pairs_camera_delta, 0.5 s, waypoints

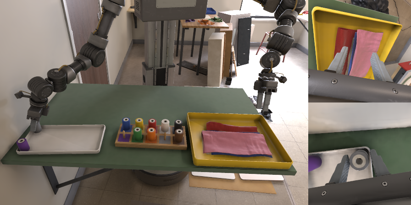R -550 104 952, -38 80 47, -13 -55 83, 44. L 485 22 927, -9 99 13, -3 13 -99, 50. Base. Camera 664, 1 -83 -55

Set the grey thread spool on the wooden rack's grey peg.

R: position x=+0 y=+1 z=+0 grip=-6 | base forward=+0 left=+0 turn_left=+0.0
